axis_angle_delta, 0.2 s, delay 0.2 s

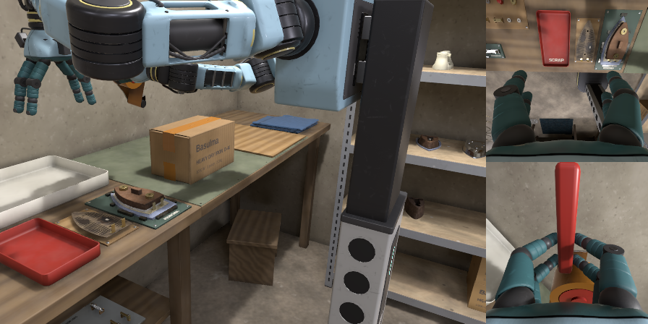R 576 153 395, 98 16 13, -2 -54 84, 15, tips 19 -16 130, 19 15 129, -19 13 128, -19 -18 130. L 453 393 330, 0 0 -100, 2 -100 0, 112, tips 19 65 131, 19 -66 131, -19 -65 131, -19 66 131. Base. Camera -223 842 472, 46 -82 -33, -87 -50 3

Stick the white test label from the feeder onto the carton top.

right position: 5.0 -2.9 -2.9; rotation: -0.85 -0.32 0.41 29.4; gripper: 0.0; thumb: -0.1 2.3 -1.2; index: -0.1 -3.6 -2.3; middle: -0.1 -3.0 -1.9; ring: -0.1 4.0 -2.6
left position: -0.1 0.0 0.0; thumb: 0.0 0.1 0.0; index: 0.0 0.0 0.0; middle: 0.0 -0.1 0.0; ring: 0.0 0.0 0.0
